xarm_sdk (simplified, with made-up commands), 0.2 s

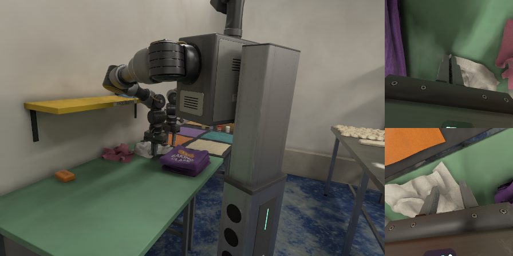R 590 -126 53, 3 2 -100, -95 -30 -3, 42. L 489 46 43, 12 -2 -99, 86 51 9, 3. Base. Camera -507 642 467, 74 -64 -23, -64 -76 6
right.set_servo_cartesian([589.9, -126.5, 53.1, -178.1, 0.5, -72.7])
right.set_gripper_position(321)
left.set_servo_cartesian([488.6, 45.8, 43.5, 174.7, 4.3, 120.2])
left.set_gripper_position(20)
base.move(0.0, 0.0, 0.0)

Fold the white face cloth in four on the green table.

right.set_servo_cartesian([586.8, -123.0, 54.0, -177.8, 0.1, -66.3])
left.set_servo_cartesian([472.2, 56.5, 48.5, 175.9, 4.2, 121.3])
left.set_gripper_position(6)
base.move(0.1, 0.0, 0.0)
